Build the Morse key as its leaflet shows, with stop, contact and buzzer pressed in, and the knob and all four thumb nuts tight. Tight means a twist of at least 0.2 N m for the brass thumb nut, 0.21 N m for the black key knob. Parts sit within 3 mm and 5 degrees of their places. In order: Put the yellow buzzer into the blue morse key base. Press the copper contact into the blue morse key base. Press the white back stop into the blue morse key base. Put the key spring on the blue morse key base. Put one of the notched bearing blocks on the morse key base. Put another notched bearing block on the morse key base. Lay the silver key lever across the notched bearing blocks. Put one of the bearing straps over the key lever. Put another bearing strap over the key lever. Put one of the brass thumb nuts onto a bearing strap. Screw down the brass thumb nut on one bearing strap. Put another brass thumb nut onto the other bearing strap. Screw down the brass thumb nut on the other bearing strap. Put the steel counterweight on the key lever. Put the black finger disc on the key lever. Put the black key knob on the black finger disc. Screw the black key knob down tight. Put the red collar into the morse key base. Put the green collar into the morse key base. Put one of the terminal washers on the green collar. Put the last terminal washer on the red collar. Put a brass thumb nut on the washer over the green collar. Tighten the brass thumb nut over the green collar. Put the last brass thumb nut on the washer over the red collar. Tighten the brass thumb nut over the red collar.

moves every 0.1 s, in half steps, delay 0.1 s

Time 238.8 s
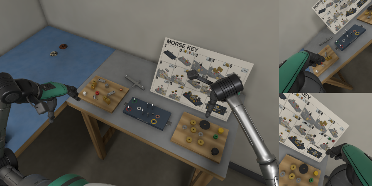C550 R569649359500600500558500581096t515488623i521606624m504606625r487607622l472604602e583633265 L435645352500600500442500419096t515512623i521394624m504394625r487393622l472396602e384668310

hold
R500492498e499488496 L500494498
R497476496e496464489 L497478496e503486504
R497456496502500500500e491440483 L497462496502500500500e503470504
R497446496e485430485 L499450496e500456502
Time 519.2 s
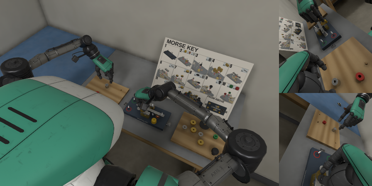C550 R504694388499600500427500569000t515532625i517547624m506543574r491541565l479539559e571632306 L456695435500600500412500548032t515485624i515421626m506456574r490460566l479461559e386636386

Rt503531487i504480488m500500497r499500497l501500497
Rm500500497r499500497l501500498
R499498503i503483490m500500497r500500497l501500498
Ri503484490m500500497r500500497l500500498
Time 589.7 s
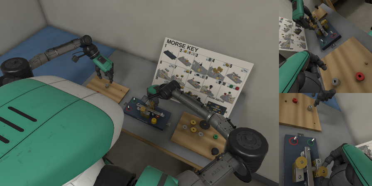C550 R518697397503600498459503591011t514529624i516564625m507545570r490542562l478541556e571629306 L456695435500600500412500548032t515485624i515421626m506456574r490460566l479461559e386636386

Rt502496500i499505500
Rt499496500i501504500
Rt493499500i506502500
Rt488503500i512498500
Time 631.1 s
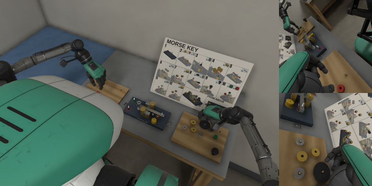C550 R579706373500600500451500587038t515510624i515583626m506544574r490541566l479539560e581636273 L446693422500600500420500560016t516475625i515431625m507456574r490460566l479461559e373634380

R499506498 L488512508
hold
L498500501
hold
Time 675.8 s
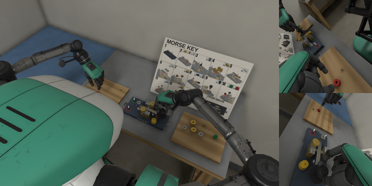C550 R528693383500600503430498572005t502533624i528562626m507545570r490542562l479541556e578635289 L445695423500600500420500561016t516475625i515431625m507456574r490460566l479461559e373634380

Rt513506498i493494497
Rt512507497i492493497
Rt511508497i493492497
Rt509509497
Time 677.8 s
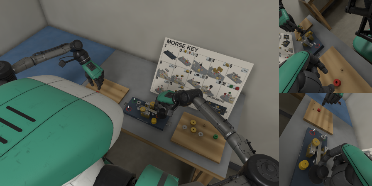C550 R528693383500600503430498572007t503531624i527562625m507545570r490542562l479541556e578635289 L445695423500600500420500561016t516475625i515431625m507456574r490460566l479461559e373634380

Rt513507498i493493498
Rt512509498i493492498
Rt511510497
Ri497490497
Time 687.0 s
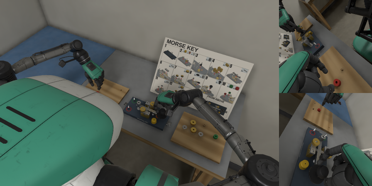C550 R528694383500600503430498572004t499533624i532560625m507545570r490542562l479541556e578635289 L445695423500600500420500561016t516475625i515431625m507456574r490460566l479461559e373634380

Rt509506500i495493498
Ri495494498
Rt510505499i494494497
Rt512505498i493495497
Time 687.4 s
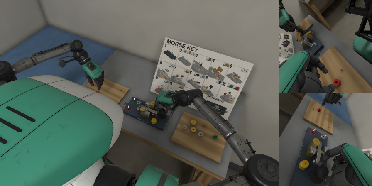C550 R528694383500600503430498572005t501533624i529561626m507545570r490542562l479541556e578635289 L445695423500600500420500561016t516475625i515431625m507456574r490460566l479461559e373634380

Rt513506498i492494497
Rt513506498i492493498
Rt512508498i493492498
Rt510510497i495491497
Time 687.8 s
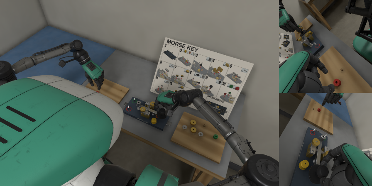C550 R528694383500600503430498572012t511528624i520566626m507545570r490542562l479541556e578635289 L445695423500600500420500561016t516475625i515431625m507456574r490460566l479461559e373634380

Ri497490497
Rt503498500i497502500
Rt502495500i499505500
Rt500495500
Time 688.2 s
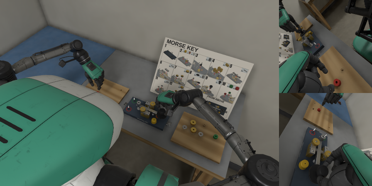C550 R528694383500600503430498572015t516526624i515568626m507545570r490542562l479541556e578635289 L445695423500600500420500561016t516475625i515431625m507456574r490460566l479461559e373634380

Rt493498500i506502500
Rt486502500i514497500
Rt483507500i517493500
Rt488509499i512492499
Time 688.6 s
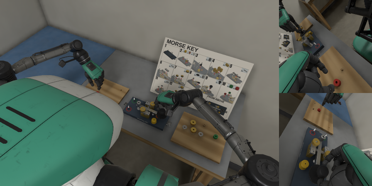C550 R528694383500600503430498572018t506524624i525569626m507545570r490542562l479541556e578635289 L445695423500600500420500561016t516475625i515431625m507456574r490460566l479461559e373634380

Rt496509499i503492499
Rt504510499i496490498
Rt508510499i494489498
Rt509506500i495493498
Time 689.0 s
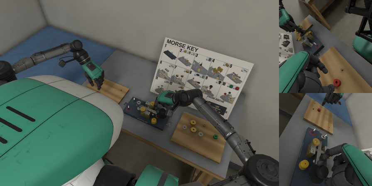C550 R528694383500600503430498572003t500534624i531560625m507545570r490542562l479541556e578635289 L445695423500600500420500561016t516475625i515431625m507456574r490460566l479461559e373634380

Ri495494498
Rt509505500i494495498
Rt510505499i493495498
Rt512506498i493494497
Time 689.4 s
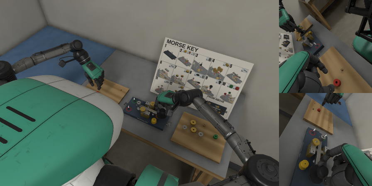C550 R528694383500600503430498572006t502532624i528562625m507545570r490542562l479541556e578635289 L445695423500600500420500561016t516475625i515431625m507456574r490460566l479461559e373634380

Rt513506498i493494497
Rt513508497i493493497
Rt511509497i493491497
Rt509510497
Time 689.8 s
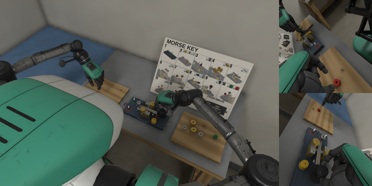C550 R528694383500600503430498572013t511528624i519566625m507545570r490542562l479541556e578635289 L445695423500600500420500561016t516475625i515431625m507456574r490460566l479461559e373634380

Rt505500500i497501500
Rt503497500i498504500
Rt502496500i499504500
Rt497497500i504503500
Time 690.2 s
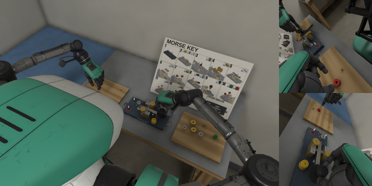C550 R528694383500600503430498572017t516525624i514569625m507545570r490542562l479541556e578635289 L445695423500600500420500561016t516475625i515431625m507456574r490460566l479461559e373634380

Rt489501500i511499500
Rt483505500i516495500
Rt484508500i514492500
Rt493509500i507492500
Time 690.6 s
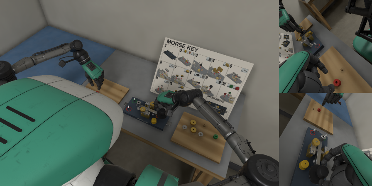C550 R528694383500600503430498572015t503526624i529568626m507545570r490542562l479541556e578635289 L445695423500600500420500561016t516475625i515431625m507456574r490460566l479461559e373634380

Rt502510500i499491499
Rt508511499i494490498
Rt509507500i494492498
Rt508505499
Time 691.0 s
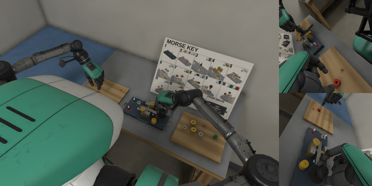C550 R528694383500600503430498572002t501535624i530560625m507545570r490542562l479541556e578635289 L445695423500600500420500561016t516475625i515431625m507456574r490460566l479461559e373634380

Rt509504499i495494498
Rt509504498i494494497
Rt510505498i493495497
Rt511506498i492494497
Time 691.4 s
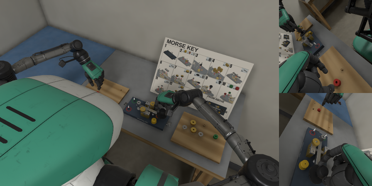C550 R528694383500600503430498572007t504532624i527562625m507545570r490542562l479541556e578635289 L445695423500600500420500561016t516475625i515431625m507456574r490460566l479461559e373634380

Rt512507498i493493497
Rt511508498i493492498
Rt509509498
Rt505499500i496500500
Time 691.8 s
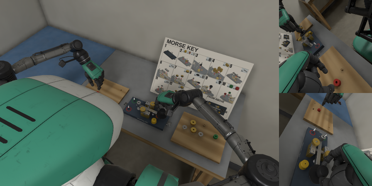C550 R528694383500600503430498572012t513529624i517567626m507545570r490542562l479541556e578635289 L445695423500600500420500561016t516475625i515431625m507456574r490460566l479461559e373634380

Rt503497500i498502500
Rt502495500i499504500
Rt499496499i501504499
Rt492498499i508502499
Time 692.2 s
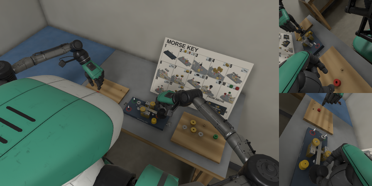C550 R528694383500600503430498572017t517525624i515570626m507545570r490542562l479541556e578635289 L445695423500600500420500561016t516475625i515431625m507456574r490460566l479461559e373634380

Rt484503500i514497500
Rt483507500i516493500
Rt489509500i510491500
Rt498510500i502491499
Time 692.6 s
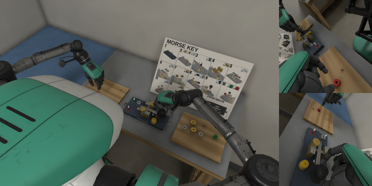C550 R528694383500600503430498572013t500528624i531566625m507545570r490542562l479541556e578635289 L445695423500600500420500561016t516475625i515431625m507456574r490460566l479461559e373634380

Rt506510499i496490498
Rt509510499i494490498
Rt509506500i495493499
Rt509505500i495494498
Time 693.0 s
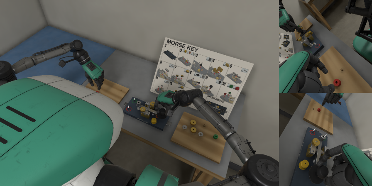C550 R528694383500600503430498572003t500534624i531560625m507545570r490542562l479541556e578635289 L445695423500600500420500561016t516475625i515431625m507456574r490460566l479461559e373634380

Rt510505499i494494497
Rt511505498i493495497
Rt512506498i492494497
Rt513507498i492494498
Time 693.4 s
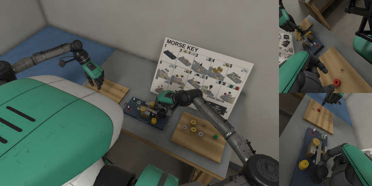C550 R528694383500600503430498572008t504530624i526563625m506545570r490542562l479541556e578635289 L445695423500600500420500561016t516475625i515431625m507456574r490460566l479461559e373634380

Rt512508498i492492498
Rt512510497i494491497
Ri497490497
Rt504499500i498501500
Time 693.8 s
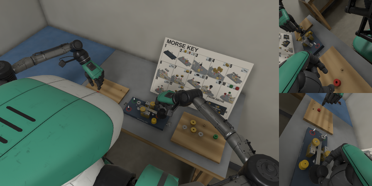C550 R528694383500600503430498572013t515527624i516567626m507545570r490542562l479541556e578635289 L445695423500600500420500561016t516475625i515431625m507456574r490460566l479461559e373634380

Rt502496500i499504500
Rt501496500
Rt495498500i505503500
Rt487502500i512499500
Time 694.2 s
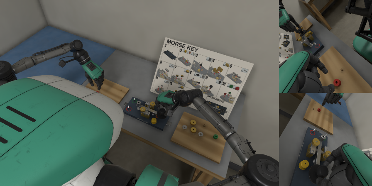C550 R528694383500600503430498572019t517523624i515570626m507545570r490542562l479541556e578635289 L445695423500600500420500561016t516475625i515431625m507456574r490460566l479461559e373634380

Rt483506500i516494500
Rt485508499i513492499
R500500500t494509499i505492499
Rt503510500i498491499
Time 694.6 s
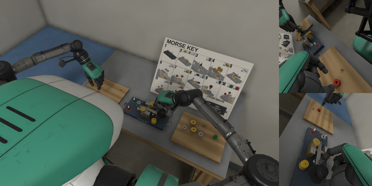C550 R528694383500600503430498572010t498530624i533564625m506545570r490542562l479541556e578635289 L445695423500600500420500561016t516475625i515431625m507456574r490460566l479461559e373634380

Rt508511499i494490498
Rt509506500
Rt509505499i495494498
Rt510505499i495494498
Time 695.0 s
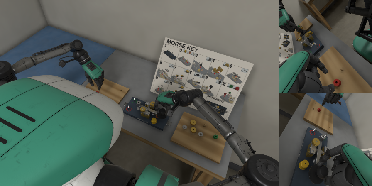C550 R528694383500600503430498572003t500534624i530560625m507545570r490542562l479541556e578635289 L445695423500600500420500561016t516475625i515431625m507456574r490460566l479461559e373634380

Rt510505499i493495498
Rt511505498i492495497
Rt512506498i492494497
Rt513508498i493493498
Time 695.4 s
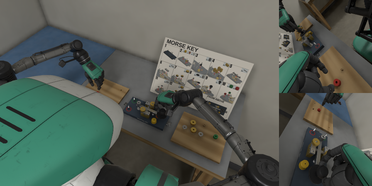C550 R528694383500600503430498572010t505530624i524564625m507545570r490542562l479541556e578635289 L445695423500600500420500561016t516475625i515431625m507456574r490460566l479461559e373634380

Rt512509498i494492498
Rt511510497
Rt506500500i497500500
Rt503497500i498503500
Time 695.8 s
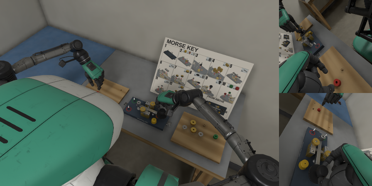C550 R529694383500600503430498572014t515527624i516567626m507545570r490542562l479541556e578635289 L445695423500600500420500561016t516475625i515431625m507456574r490460566l479461559e373634380

Rt502496500i499504500
Rt498497499i502503499
Rt490500500i509501500
Rt484505500i515496500
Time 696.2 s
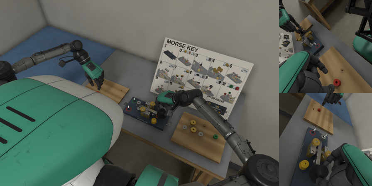C550 R528694383500600503430498572019t515523624i516571625m507545570r490542562l479541556e578635289 L445695423500600500420500561016t516475625i515431625m507456574r490460566l479461559e373634380

Rt484508500i516492500
Rt491509499i509492499
Rt500509500i500491499
Rt506510499i494490498
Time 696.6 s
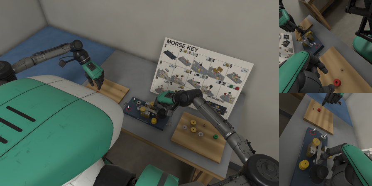C550 R528694383500600503430498572007t498531624i533563625m506545570r490542562l479541556e578635289 L445695423500600500420500561016t516475625i515431625m507456574r490460566l479461559e373634380

Rt508510499i494490498
Rt509506500i495493498
Ri495494498
Rt511505499i494495497
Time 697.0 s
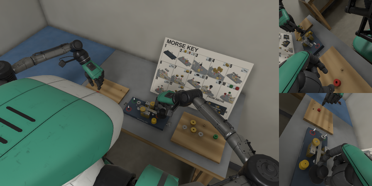C550 R528694383500600503430498572004t501533624i530560625m507545570r490542562l479541556e578635289 L445695423500600500420500561016t516475625i515431625m507456574r490460566l479461559e373634380

Rt512505498i493495497
Rt512506498i492494498
Rt512507498i492493498
Rt512509497i493492497
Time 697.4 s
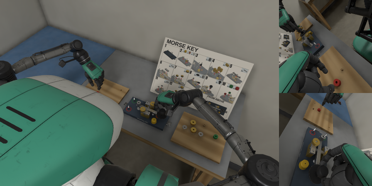C550 R528694383500600503430498572011t507529624i523565626m507545570r490542562l479541556e578635289 L445695423500600500420500561016t516475625i515431625m507456574r490460566l479461559e373634380

Ri495491497
Rt508511497
Rt504499500i498502500
Rt503496500i499505500
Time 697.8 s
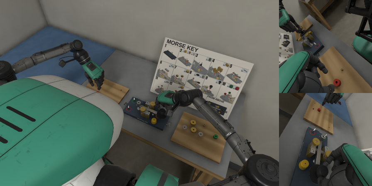C550 R528694383500600503430498572014t515527624i515567625m507545570r490542562l479541556e578635289 L445695423500600500420500561016t516475625i515431625m507456574r490460566l479461559e373634380

Rt501496500
Rt493498500i506502500
Rt486502500i513498500
Rt483507500i517493500
